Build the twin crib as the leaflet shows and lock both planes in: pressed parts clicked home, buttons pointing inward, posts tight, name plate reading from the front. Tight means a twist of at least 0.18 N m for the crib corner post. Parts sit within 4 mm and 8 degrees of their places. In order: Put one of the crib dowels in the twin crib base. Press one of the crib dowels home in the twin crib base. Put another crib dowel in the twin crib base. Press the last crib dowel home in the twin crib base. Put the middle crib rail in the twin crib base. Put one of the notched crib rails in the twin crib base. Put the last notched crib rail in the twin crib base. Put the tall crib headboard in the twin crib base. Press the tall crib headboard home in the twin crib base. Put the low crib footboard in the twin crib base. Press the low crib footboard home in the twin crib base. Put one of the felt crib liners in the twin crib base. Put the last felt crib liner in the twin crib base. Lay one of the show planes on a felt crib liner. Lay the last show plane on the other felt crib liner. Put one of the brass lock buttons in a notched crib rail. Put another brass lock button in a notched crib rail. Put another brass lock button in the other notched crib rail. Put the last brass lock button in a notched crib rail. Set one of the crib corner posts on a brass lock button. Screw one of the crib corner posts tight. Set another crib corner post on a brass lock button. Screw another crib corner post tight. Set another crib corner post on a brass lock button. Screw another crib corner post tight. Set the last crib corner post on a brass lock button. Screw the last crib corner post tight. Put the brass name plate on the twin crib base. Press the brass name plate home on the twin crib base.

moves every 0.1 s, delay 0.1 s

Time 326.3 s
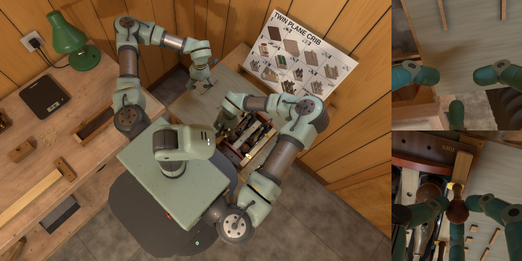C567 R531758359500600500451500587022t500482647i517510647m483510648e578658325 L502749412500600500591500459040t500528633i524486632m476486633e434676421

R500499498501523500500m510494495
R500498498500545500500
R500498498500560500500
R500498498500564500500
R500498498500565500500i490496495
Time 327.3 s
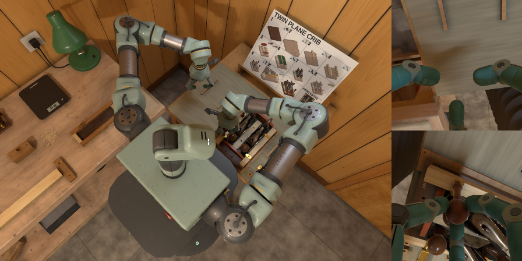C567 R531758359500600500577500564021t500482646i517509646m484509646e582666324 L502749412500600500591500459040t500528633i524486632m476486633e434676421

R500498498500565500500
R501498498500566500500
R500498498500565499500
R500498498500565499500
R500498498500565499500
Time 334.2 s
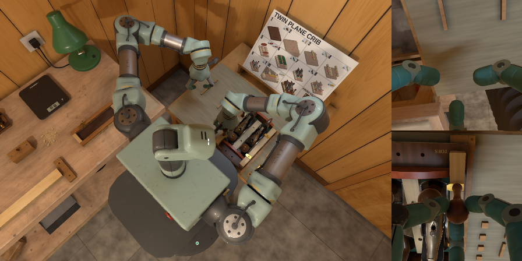C567 R531758359500600500471500596021t500482645i517510646m484509645e579659325 L502749412500600500591500459040t500528633i524486632m476486633e434675421

R500499499501512500500t500519490i476486485m523487486
R500499499500533500500t500518491
R500498498500552500500i477487486m521488487
R500498499500561500500
R500499499501563500500t500519490i475486484m523486485
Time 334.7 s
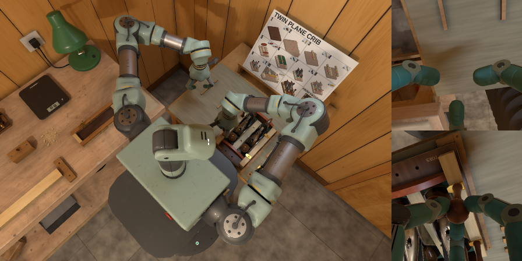C567 R531758359500600500514500599019t500483646i516509646m485509646e580660325 L502749412500600500591500459040t500528633i524486632m476486633e434675421

R500499499500563500500t500521489i472485482m525484483
R500498499500563500500t500524487i469484479m528483480
R500498499500563500500t500525486i468483477m529483478
R501498498500563500500
R501499498500563500500
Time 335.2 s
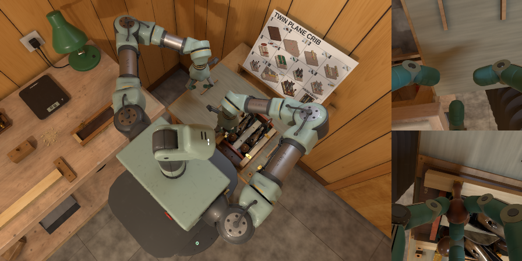C567 R531758359500600500586500551019t500483646i516508646m485509645e582666324 L502749412500600500591500459040t500528633i524486632m476486633e434675421

R501498498500563500500e508517496
R501498498500563499500
R501498498500563499500
R501498498500563499500
R501498498500555500500
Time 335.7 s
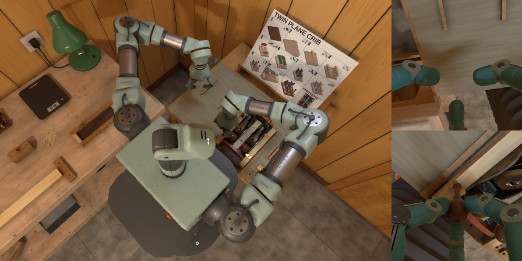C567 R531758359500600500584500446019t500483646i516508646m485509645e585673322 L502749412500600500591500459040t500528633i524486632m476486633e434675421

R501498497500541500500
R501498497500529500500
R501498497500522500500
R500498497500521500500
R500498497500521500500
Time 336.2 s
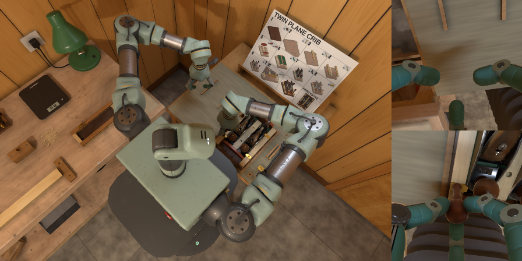C567 R531758359499600501541501409019t500483646i516508646m484509645e587678321 L502749412500600500591500459040t500528633i524486632m476486633e434675421

R500498497500521499500
R501498497499520500500
R500498497499520500500
R501498497500521500500
R501498497500521500500
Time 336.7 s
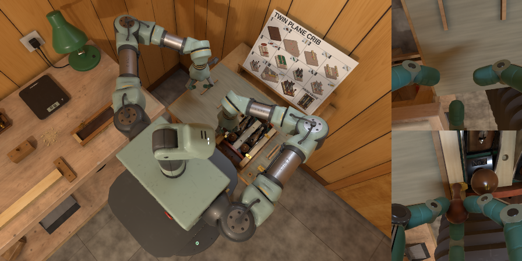C567 R531758359500600500513500401019t500483646i516508646m485509645e588681320 L502749412500600500591500459040t500528633i524486632m476486633e434675421

R500498497500521500500
R500498497499521500500
R500498497499520500500t500525485i468485477m529482478
R501498497500520500500
R501498497500521500500
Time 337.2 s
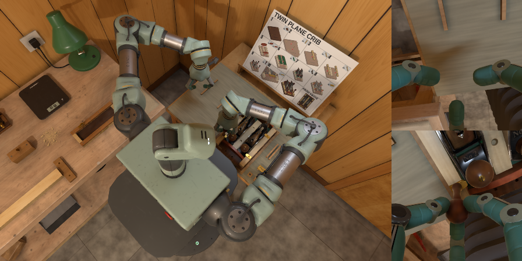C567 R531758359500600500476500403019t500483646i516508646m485509645e588684320 L502749412500600500591500459040t500528633i524486632m476486633e434675421

R500498497500521500500
R500498497499521500500e500510499
R500498497499518500500
R501498497500514500500i467486477m528480478
R501498497500510500500
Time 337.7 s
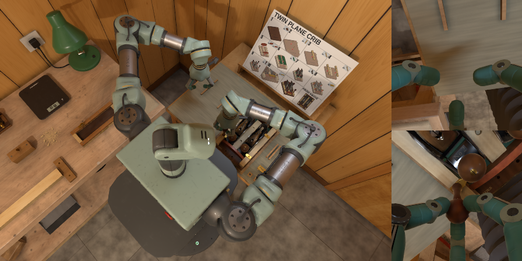C567 R531758359500600500448500415019t500483646i517507646m486510645e588688319 L502749412500600500591500459040t500528633i524486632m476486633e434675421

R500498497500508500500
R500498497500507500500
R500498497500507500500
R500498497500507500500i466488477m527479478
R500498497499507500500
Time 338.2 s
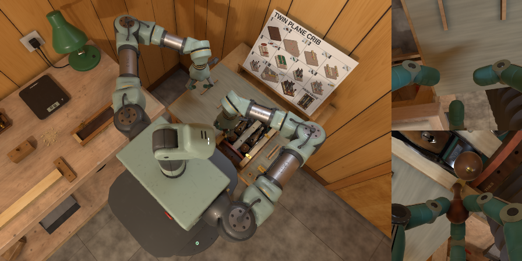C567 R531758359500600501438500421019t500483646i517507646m486510645e588689319 L502749412500600500591500459040t500528633i524486632m476486633e434675421

R500498497500507500500
R500498497500507500500
R500498497500507500500m526478478
R500498497499507500500
R500498497500507500500
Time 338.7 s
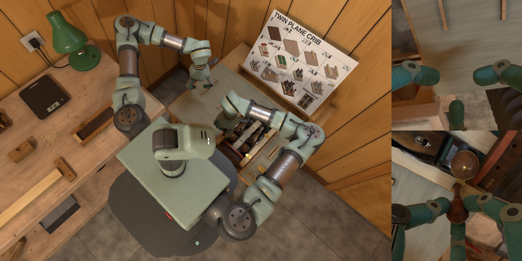C567 R531758359500600501430500429019t500483646i516507646m485510645e588690319 L502749412500600500591500459040t500528633i524486632m476486633e434675421

R500498497500507500500
R500498497500507500500i465489477m526477478
R500499498500498500500
R500499498500496500500
hold
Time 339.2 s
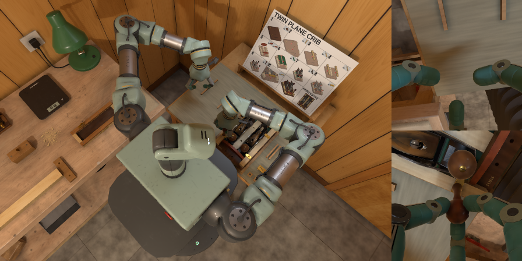C567 R531758359500600501426500433019t500483645i516508646m485510645e588691319 L502749412500600500591500459040t500528633i524486632m476486633e434675421

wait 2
Rt500515493i477493488m518486489
Rt500503499i496499499m503497499
Rt500499500i501500500m499500500
R500499498t500498500i502501500m498501500
Rt500497499i502502499m497501499
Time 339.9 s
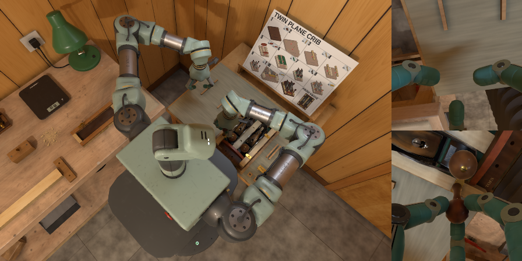C567 R531758359500600500427500432023t500481646i518508647m483511646e588690319 L502749412500600500591500459040t500528633i524486632m476486633e434675421

Rt500494500i505504500m495502500
Rt500491500i506505500m493503500
Rt500494501
hold
hold
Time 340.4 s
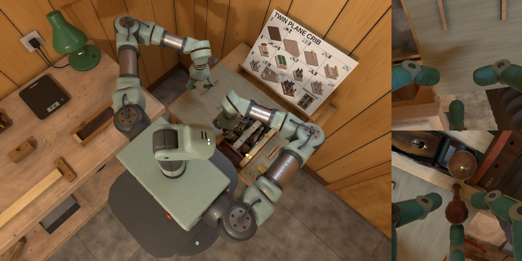C567 R531758359500600500427500432038t500472646i524513646m477514646e588690319 L502749412500600500591500459040t500528633i524486632m476486633e434675421

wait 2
R500490499
R500470499
R508457500500496500500
R529462502500485500500
R552477505500473500500
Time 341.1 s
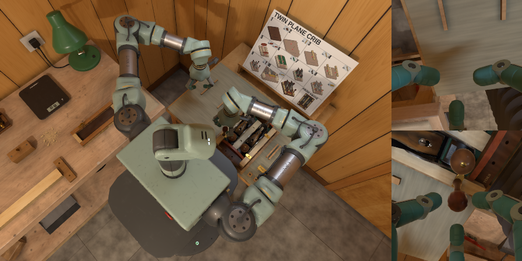C567 R532750359500600501428500431040t500472647i524514646m476514646e589684319 L502749412500600500591500459040t500528633i524486632m476486633e434675421

R568489508500466500500
R572495509500463500500
R573497509500463500500
R572498509500462500500
R572498509501462500500
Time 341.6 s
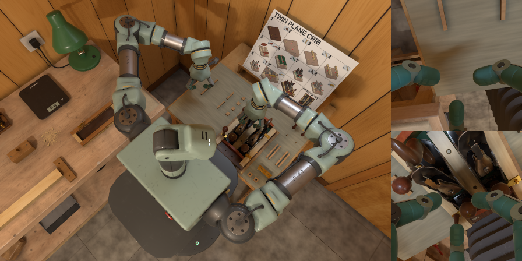C567 R560744363500600500470500405040t500472647i524514646m476514646e600674306 L502749412500600500591500459040t500528633i524486632m476486633e434675421

R571499509501462500500
R572500508501462500500
R572503508500462499500
R572508508501462499500
R568515508501463499500
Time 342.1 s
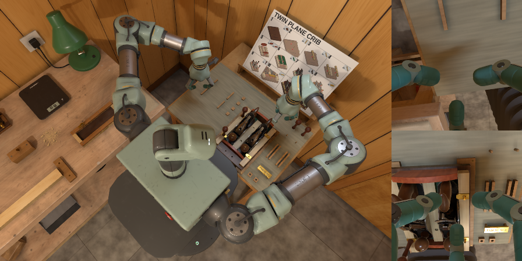C567 R593744368499600500528500404040t500472647i524514646m476514646e603670299 L502749412500600500591500459040t500528633i524486632m476486633e434675421

R562526507501467500500
R550534506500473499500
R532536503500482499500
R515530501501490499500
R504517499
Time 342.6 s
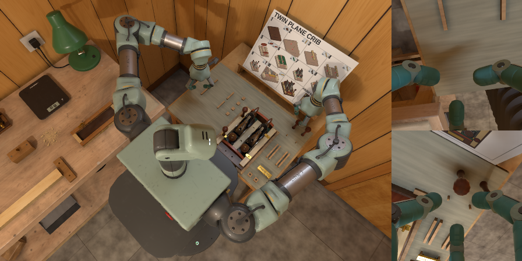C567 R620756372499600499569500427040t500472647i524514646m476514646e600680306 L502749412500600500591500459040t500528633i524486632m476486633e434675421

R500506498
hold
hold
hold
R499507499
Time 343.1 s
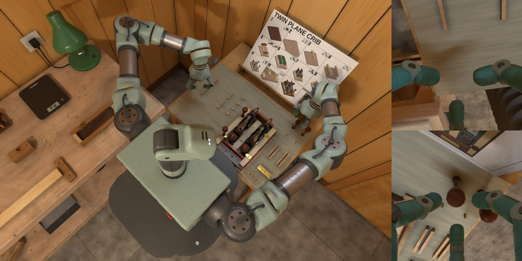C567 R621761372500600500571500430040t500472647i524514646m476514646e599684306 L502749412500600500591500459040t500528633i524486632m476486633e434675421

R499515500
R499520499
R499518499
R499511498
R498505498
